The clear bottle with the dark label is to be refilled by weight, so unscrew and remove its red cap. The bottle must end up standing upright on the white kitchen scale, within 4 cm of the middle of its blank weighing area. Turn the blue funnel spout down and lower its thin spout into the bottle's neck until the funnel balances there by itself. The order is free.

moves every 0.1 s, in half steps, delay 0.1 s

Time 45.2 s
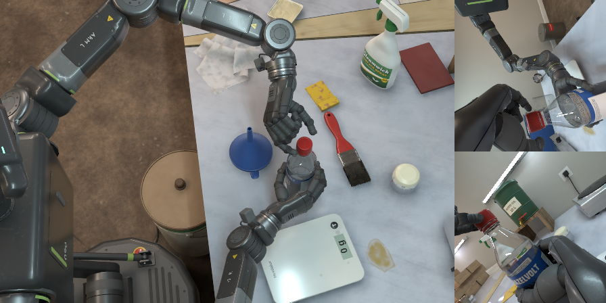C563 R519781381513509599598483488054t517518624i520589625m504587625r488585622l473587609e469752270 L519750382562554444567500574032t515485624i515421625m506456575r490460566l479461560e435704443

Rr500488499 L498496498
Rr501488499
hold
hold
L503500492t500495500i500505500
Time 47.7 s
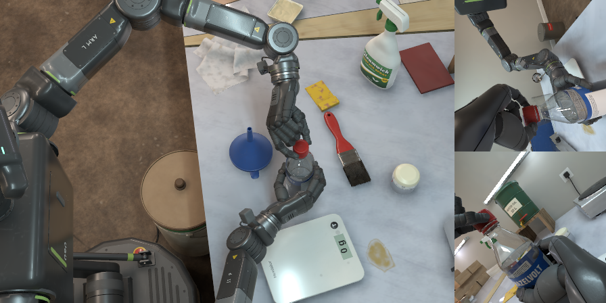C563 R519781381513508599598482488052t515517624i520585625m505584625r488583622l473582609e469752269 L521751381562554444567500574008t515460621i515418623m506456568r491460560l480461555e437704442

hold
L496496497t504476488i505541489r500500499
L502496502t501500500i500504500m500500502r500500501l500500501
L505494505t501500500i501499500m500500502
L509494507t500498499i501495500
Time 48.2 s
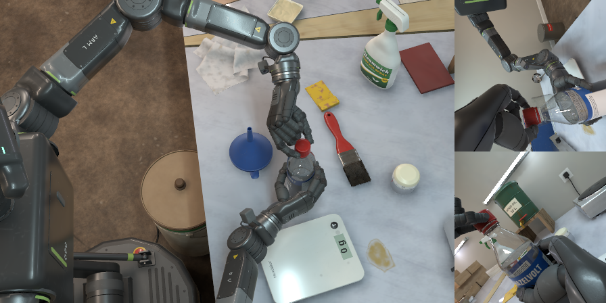C563 R519781381514509599598482488052t516518624i520586625m504584625r488582622l473582609e469752270 L521751381562554443568500574012t515464622i514419623m506456568r491460560l479461554e437704441

L507496505t500499499i501497500r500500501
L504496503t500501499i501498500
Lt500514502i500494501m500500502r500500502l500500502
L496496499t500521503i500494502m500500504r499499504l500500503
Rt503556471i501464492m501479495 L494498499t500519503m500500505l500500503
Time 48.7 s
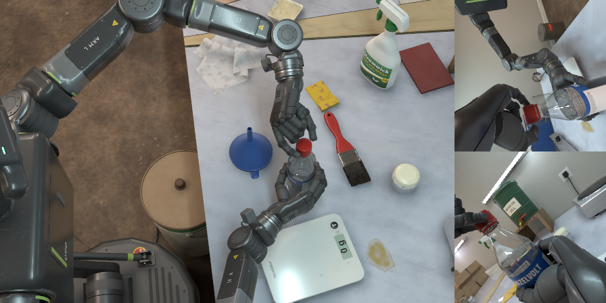C563 R520781381514509599598483488052t516518624i520586625m504584625r488582622l473582609e469752269 L522750382562554443568500574031t515478624i515408625m506456571r490460563l479461557e438705441

L492498499t500512501i500501501r500499503l500500503
L490496497i500505500m500500502r500500502
L488494496i500506500
Rl500498501 L488496496i500505500r500500501
L490496497t500501500i500504500l500500501
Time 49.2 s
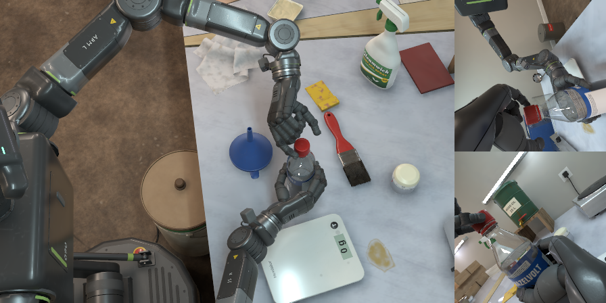C563 R519781381514509599598483488052t515517624i522585625m505584625r488583622l473582609e469752269 L521750382562554443568500574036t515486624i515414625m506456574r490460565l478461559e436704442

Rl500496501 L492496497i500504500
Li500505500
Rl500498500
hold
L498498498
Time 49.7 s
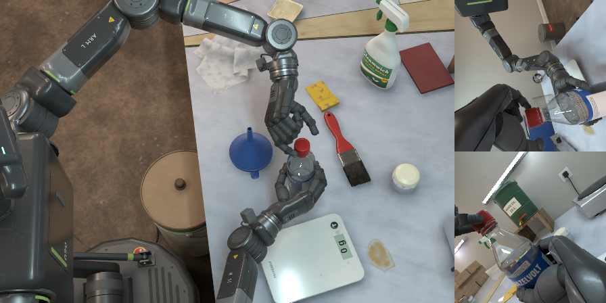C563 R520781381514509599598483488052t515517624i522585625m505584625r488583622l473582609e469752269 L520750382562554443567500574034t515487624i515419625m506456574r490460566l478461560e436704443

Lt500498500i500501500
L499500496t500496500i500500501
Rl501497500 L499502492
Lt500496500
Lt500496500i500499499
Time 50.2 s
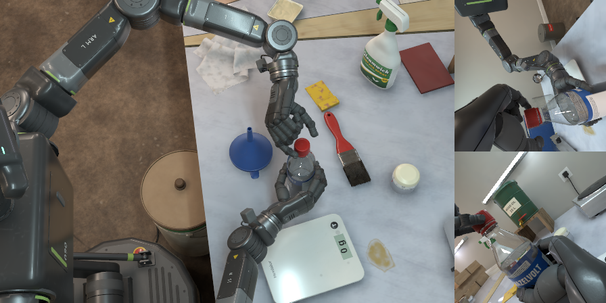C563 R520781381514509599598483488052t515517624i522585625m505584625r488583622l473582609e469752269 L520750381562554443567500574030t515483624i515419626m506456574r490460566l478461560e436704442

hold
Lt500497500i500499500
Lt500497500
Lt500497500
Lt500497500
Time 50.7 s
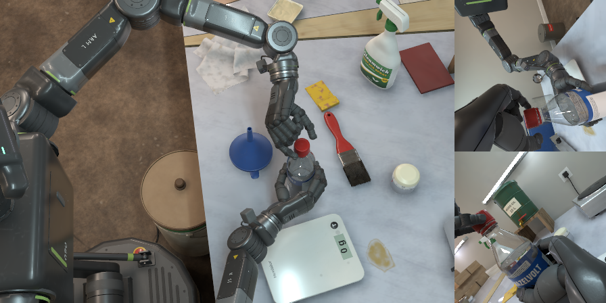C563 R520781381514509599598483488052t515517624i522585625m505584625r488583622l473582609e469752269 L520750381562554443568500574026t515477624i515417626m506456574r490460566l478461560e436704442

Lt500497500
Lt500497500
Lt500497500
Lt500497500
Lt500497500
Lt500497500
Rt505557471i498464492l501498500 Lt500497500
Lt500497500
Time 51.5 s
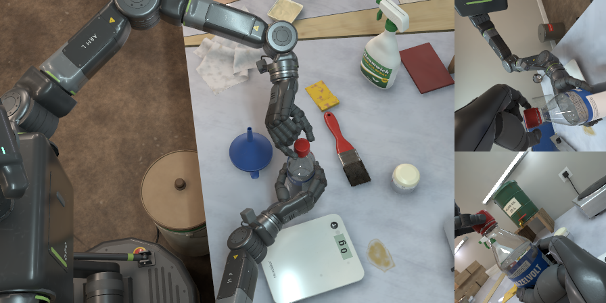C563 R520781381514509599598483488052t515517624i522585625m505584625r488583622l473582609e469752269 L520750381562554443568500574018t515470624i515417626m506456574r490460566l478461560e436704442

Lt500497500
hold
Lt500498500
Lt500498500
Lt500497500
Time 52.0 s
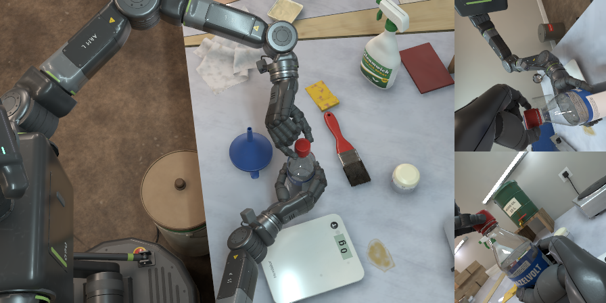C563 R520781381514509599598483488052t516517624i522585625m505584625r488583622l473582609e469752269 L520750381562554443568500574016t515468624i515417626m506456574r490460566l478461560e436704442

hold
Lt500495498i501507499
Lt503476490i503527495m500500498r500500498l501500498
Lt506458474i506547482m500500497r500500497l501500497
Lt510448459i509557469m500500497
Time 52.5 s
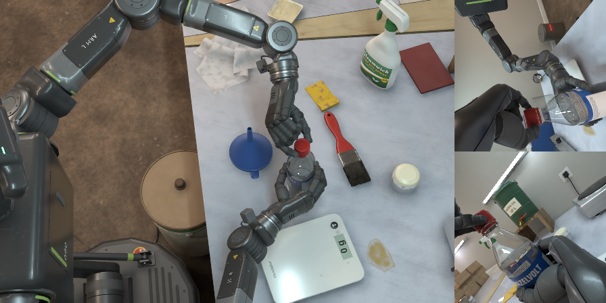C563 R519781381514509599598482488052t516517624i522585625m505584625r488583622l474582609e469752269 L520750381562554443568500574010t516464623i516422625m506456572r490460564l479461558e436704442

L498498498t509449460m500500497r500500497l501500497
Lt509450461i509559467m500500497r500500497
L498498498t509455466i510563467m500500497l501499498
Lt509459469i510566467m500500497r500500497l500500498
hold
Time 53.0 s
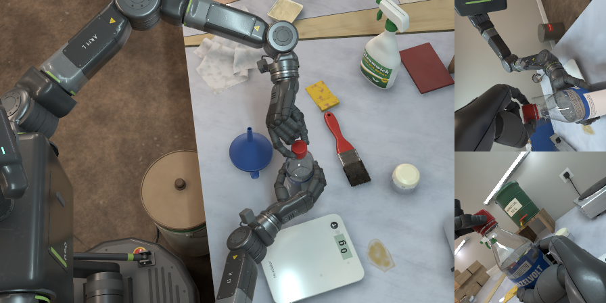C563 R519780381514508599598482488052t515517624i522585625m505584625r488583622l474582609e469752269 L520751382562554443567500574005t515455620i515413622m506456567r491460560l479461554e436705442

L496496497m500500497r500499497l500500498
hold
L498496498
Rt506557471m499480496l501499500 Lm500499498r499499499l500499499
hold
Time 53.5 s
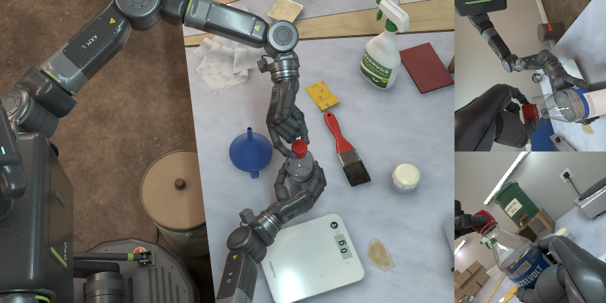C563 R519781381514508599598482488052t515517624i522585625m505584625r488583622l474582609e469752269 L521751382562554443567500574005t515455620i515413622m506456564r490459557l479460552e436705442

L496496497
Lr500499499l500499499
hold
hold
L500496500
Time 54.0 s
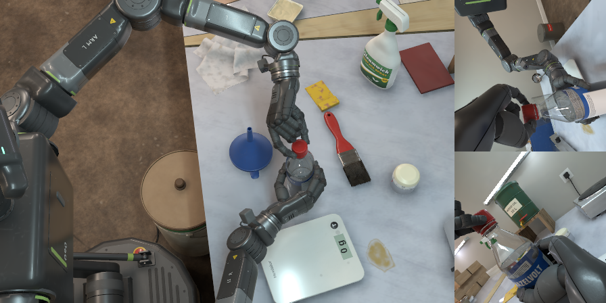C563 R519781381514508599598482488052t515517624i522585625m505584625r488583622l474582609e469752269 L521751382562554443568500574005t515455620i515413622m506455563r490458556l478459551e436705442

L505496505
Rt507557471r499489498l500498501 L507496507500496500500
L505494509500490500500
Rr500488498l500497500 L497494506500480500500
Rl500498500 L492494501500472500500
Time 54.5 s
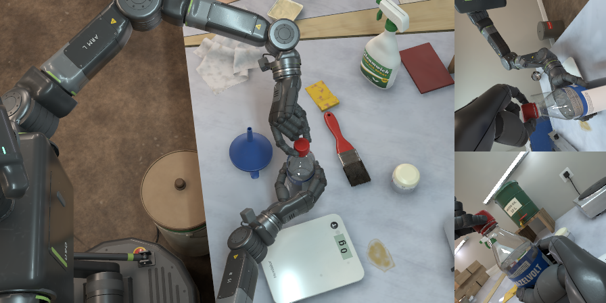C563 R519781381513509599598482489052t516517624i521585625m504583625r487582622l474582609e469752270 L522751384566555448562500579005t516453620i515411621m506455563r490458556l478459551e435704443

L488494496500464500500e460478529
L489494494500460500500e458472527
L490494497500456500500
L490494497500454500500
L490494497500454500500t510459467i509568470
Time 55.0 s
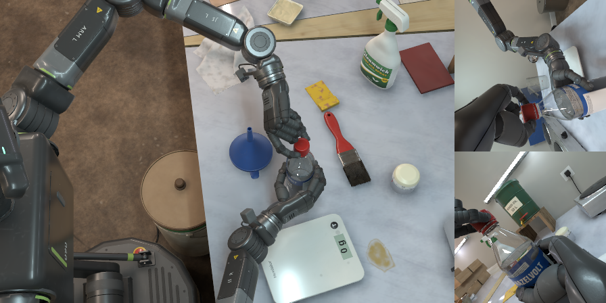C563 R519781381512509599598482490051t516517624i521584625m504583625r488582621l474582609e470752269 L521751384577555469538500593005t514454621i516413620m506455563r490458556l478459551e427699449

R501502496 L490494497500454500500
R501502496 L491494495500456498500
L491494495500454498500
Ri499467492m500482496l499497500 L489496492500452500500
R503502496 L487496490500452500500t508465471i510566471
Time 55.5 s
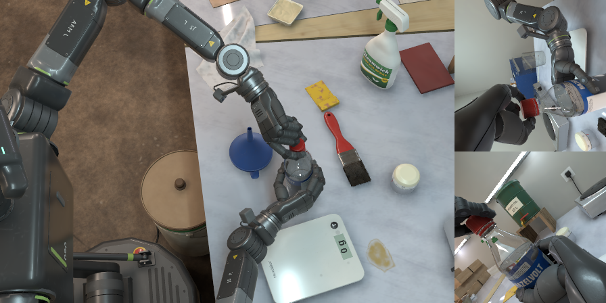C563 R518781382512509599598481489051t515516624i523581625m505581625r488582621l474583609e469752270 L520750384584554499502500600000t516444616i516430619m506455563r490458556l478459551e422691449

Rt507559470i498470493m500484496 L486498488499450504500t508470475i509550476
Rl499498501 L488498486499448506500i508544478e517438450
L488498484497442510500t508470476i508544476e526446441
Rt509560470l499496501 L488498486496440512500t508468474i509544472e532464444
L486502488499458510500i509545471e523480463
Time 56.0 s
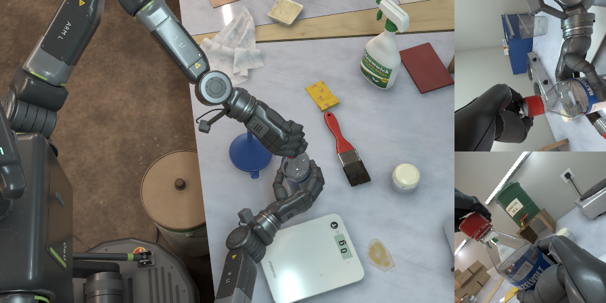C563 R519780381513508599597481488050t513515624i523581625m505581625r488582621l474584609e469752270 L518750384574559533458501591000t516442616i516436622m506455563r490458556l478459551e427679438

L489502492501480506500t508470475i509546470
Lt509470475i510546469
hold
Lt509470476
L495488493500502500500t505484489i505527488
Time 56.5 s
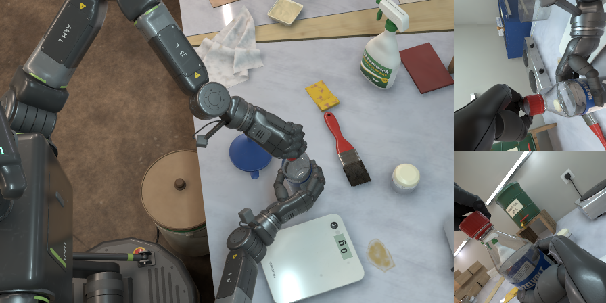C563 R519780381514508599597480488050t513516624i523580625m505581625r488582621l474584609e469752270 L517750384569560540450500586000t515441616i516436622m506455563r490458556l478459551e428678435

Rt511559470i497471493 L495464493t500500499i500501500e484482500
L492450497500514498500t500501499i501499500
L490456503500536498500t500500499i501498500
R494500501 L486476510501556496500t500514503i500493501m500501503r500502502l500501502
R494494501497500506500t505557471i499467492m500483496 L486492514501566496500t499530507i499485503m500503504r500502506l500502505
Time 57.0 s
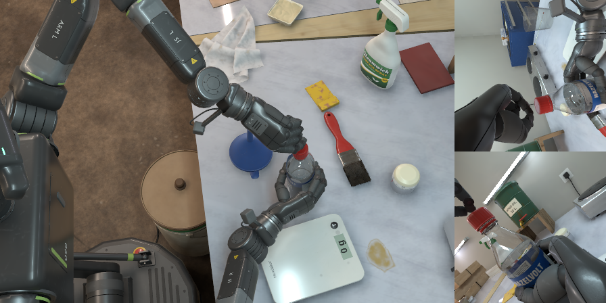C563 R519781381514509599598482488050t519517624i521583625m504581625r487581621l473582609e469752270 L516742384576560526467500595000t515447617i516432623m506455564r490458557l478459551e421675440

R496490501497500510500 L488498516499568496500t499537507i499479503m500502507l500501504
R498486498496500514500 L490500515499568496500t500531504i500483501m500500506e487542539
R501486496496500516500 L490502513499568496500t500519502i500492500m500499506r500500502l501500502e499560540
R498488498494500517500t503557471r501489499l501498500 L488504513501566496500i500499500m500499504r500500502e511576538
R498494498491500519500 L490502515501564496500t500504500i500502500r500500502l500500502e522578527
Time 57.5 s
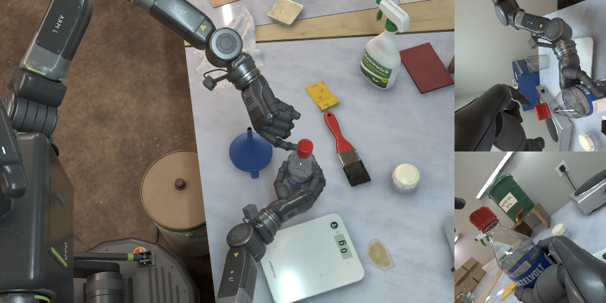C563 R519780381512514598599492489050t519517624i521583625m503581625r487580621l472581610e471748268 L514742386580556481522501597040t515488625i515410625m506457573r490460563l479460557e417686450

R498498498491500519500e512460504 L492502513500558498500i500503500r500500502l500500502e530572514
R499498496494500515500r501491498e513458508 L493502509500552498500i500504500m500500501r500500502e536562501
R498500498497500510500 L493500505500546498500i500504500r500500502e537546493
R498500498497500506500t504557471r501489498l502498500 L494500503498538498500i500503500l500500501
L495498503500532498500
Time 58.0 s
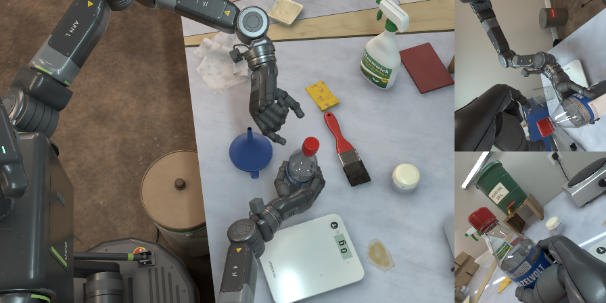C563 R519781381510520597599503489050t518517624i521583625m503581625r487581621l473582609e473741269 L512743388566555448561500579038t515489624i515416625m506457574r490460566l478461559e424699451

L496500501500522500500
L498498500500512500500
Rt503557472m501483496
hold
hold
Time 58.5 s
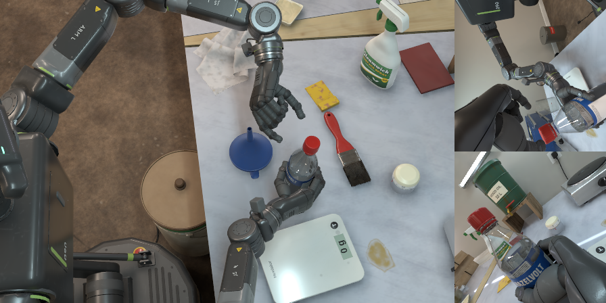C563 R519781381510520597599503489050t517517624i521582625m504581625r487581621l474582609e473740269 L512743388562554443567500574038t515489624i515416625m506457574r490460566l478460559e427701449

Rt499532491i499483498m501491499r501494499l500499500
Rt501500500i500500501m500499500r500499500l499500500
Rt500499500i500501500m500501500r500501500l500501500
Ri500501500m500502500r500502500l501502500
R496498499t499501500i500502500m500502500r500503500l501503500
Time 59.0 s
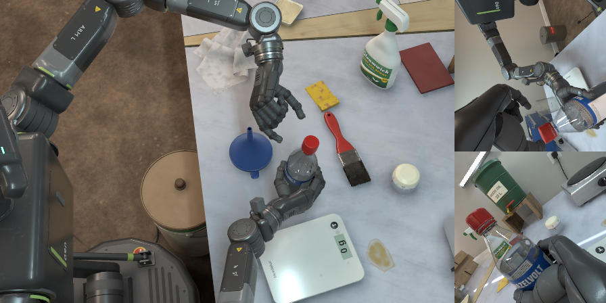C563 R519781381510520597599503489057t518512624i521585625m504583625r487582622l473583609e473740269 L512743388562555443567500574038t515489624i515416625m506457574r490460566l478460559e428701449

Rt499501500i500502500m500503500r500503500l500503500
Rt498493500i500508500m500508500r500507500l500505500
Rt497486500i500515500m500512500r500512500l500509498
Rt497480499i500516499m500515500r501516500l499511496
Rt498477496i500512498m500515499r501512500l499513494
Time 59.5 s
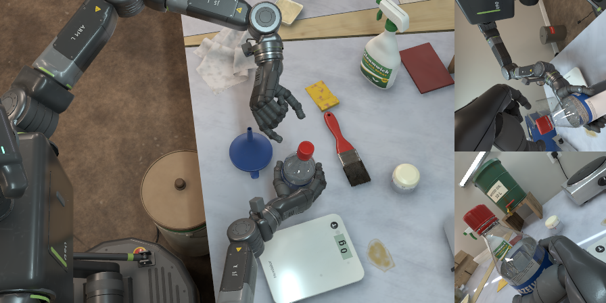C563 R519781381510520597599503489086t515498624i521601625m504597626r487596622l473593608e473740269 L512743388562555443567500574038t515489624i515416625m506457574r490460566l478460559e427701449

Rt499480494m500510500r501509500
Rt499487495r500506500l499508496
Rt500495498
Rt500502501
Rt501507503
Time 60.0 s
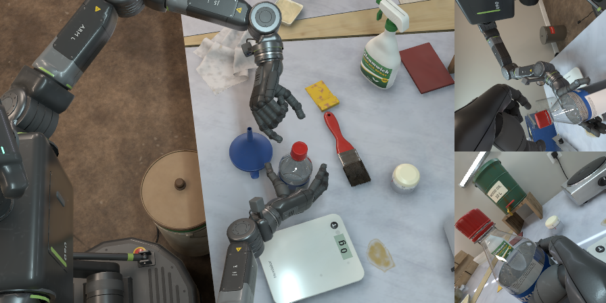C563 R519781381510520597599503489096t514479619i521606624m504607626r488607622l472604602e473740269 L512743388562554443567500574038t515489624i515416625m506457574r490460566l478460559e427701449

Rt501509504
Rt501510504
Rt501509503
Rt501508502
Rt501506502
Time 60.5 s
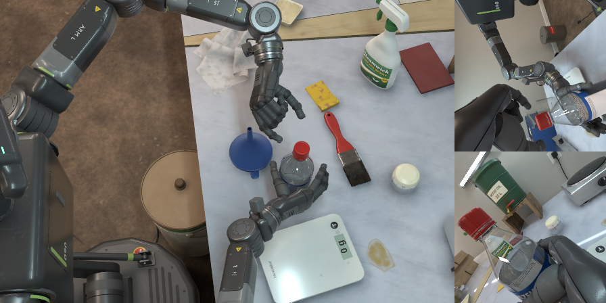C563 R519781381510520597599503489096t515492624i521606624m504607626r488607622l472604602e473740269 L512743388562555443567500574038t515489624i515416625m506457574r490460566l478460559e427701449

hold
hold
Rt500501500
Rt500500499
Rt500499499
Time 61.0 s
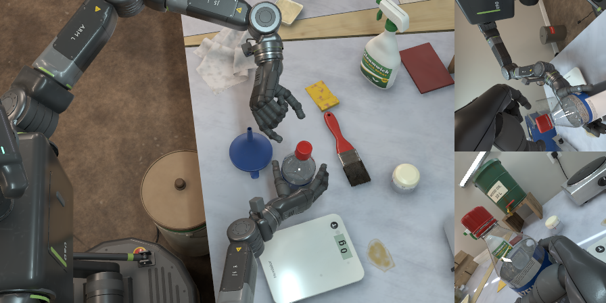C563 R519781381510520597599503489096t516494624i521606624m504607626r488607622l472604602e473740269 L512743388562555443567500574038t515489624i515416625m506457574r490460566l478460559e427701449

Rt500498499
hold
hold
hold
hold
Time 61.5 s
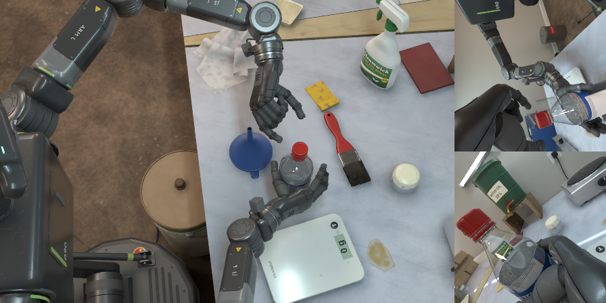C563 R519781381510520597599503489096t516492623i521606624m504607626r488607622l472604602e473740269 L512743388562555443567500574038t515489624i515416625m506457574r490460566l478460559e427701449

hold
hold
Rt499500500
hold
hold
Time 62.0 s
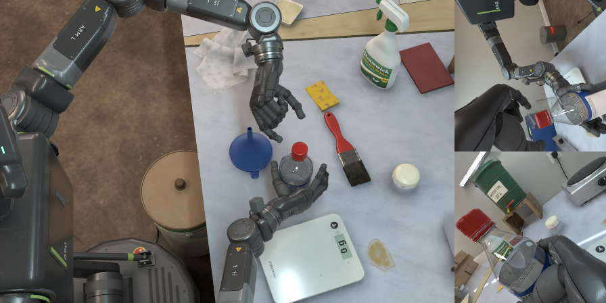C563 R519781381510520597599503489096t515492623i521606624m504607626r488607622l472604602e473740269 L512743388562555443567500574038t515489624i515416625m506457574r490460566l478460559e427701449

hold
hold
hold
Rt501500500
hold
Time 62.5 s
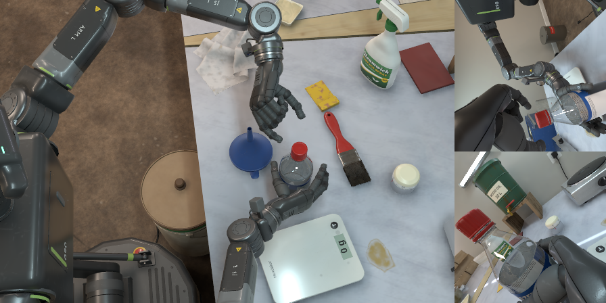C563 R519781381510520597599503489096t515492623i521606624m504607626r488607622l472604602e473740269 L512743388562555443567500574038t515489624i515416625m506457574r490460566l478460559e427701449

hold
hold
hold
hold
hold
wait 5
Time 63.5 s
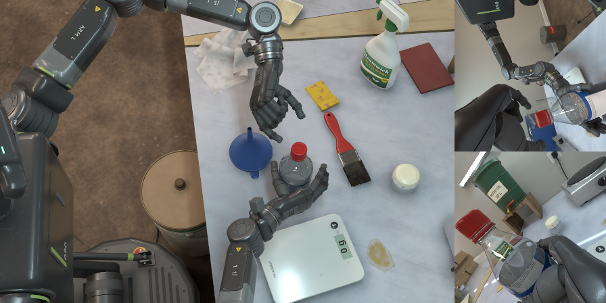C563 R519781381510520597599503489096t516492623i521606624m504607626r488607622l472604602e473740269 L512743388562555443567500574038t515489624i515416625m506457574r490460566l478460559e427701449

hold
hold
hold
hold
hold
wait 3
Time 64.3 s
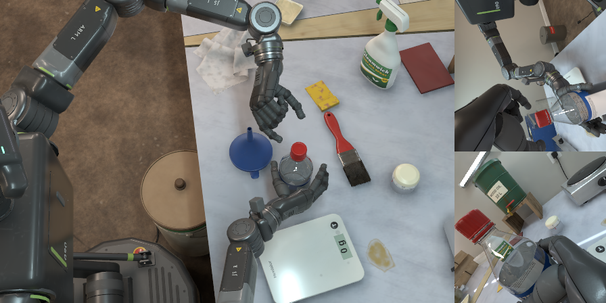C563 R519781381510520597599503489096t516492623i521606624m504607626r488607622l472604602e473740269 L512743388562555443567500574038t515489624i515416625m506457574r490460566l478460559e427701449

R499498496502500498500
R499498494503500492500
R499498490506500487500
R500498488506500483500
R498500486509500481500e493524493
R498498484509500481500e493524495
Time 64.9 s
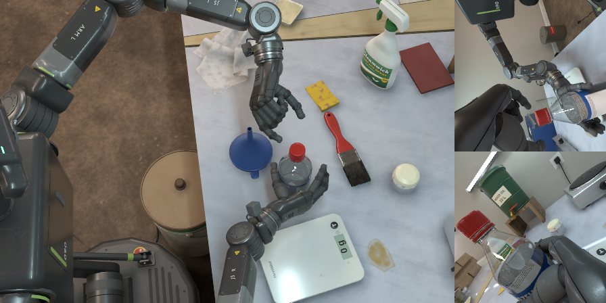C563 R519781380512516598599495489096t516491623i521606624m504607626r488607622l472604602e472745268 L512743388562554443567500574038t515489624i515416625m506457574r490460566l478460559e427701449

R498498486509500481500
R500496488506500483500t499498500
R497498492504500488500t499497500
R499498496503500494500t499497500
hold
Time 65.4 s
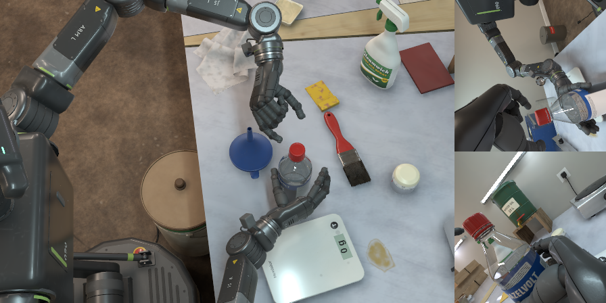C563 R519781378514510599598483488096t515488623i521606624m504607626r488607622l472604602e470749267 L512743388562555443567500574038t515489624i515416625m506457574r490460566l478460559e427701449

hold
hold
hold
hold
hold
